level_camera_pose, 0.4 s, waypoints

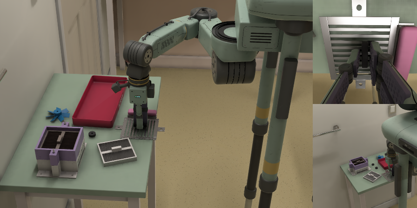R -55 934 1337, 0 100 0, 8 0 100, 16. Base. Camera 1690, 0 54 84, 100 0 0
R486733584500600500508500600016 B500500500

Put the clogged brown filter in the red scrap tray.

R486733584500600500508500600020
